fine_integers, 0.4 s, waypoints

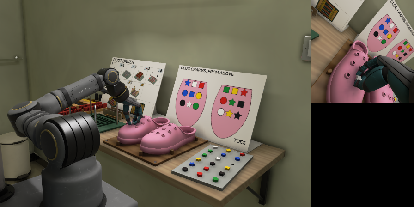R 478 268 77, 0 1 -100, 96 -27 0, 7, tips 12 27 105, 21 48 104, 3 45 104. Base. Camera -238 -530 420, 71 67 -24, 69 -72 3
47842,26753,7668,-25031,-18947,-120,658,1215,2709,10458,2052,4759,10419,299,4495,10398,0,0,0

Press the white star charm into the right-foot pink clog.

47932,26823,8361,-24877,-19084,-14,967,1202,2504,10485,2058,4995,10458,309,4608,10407,32,-44,-1
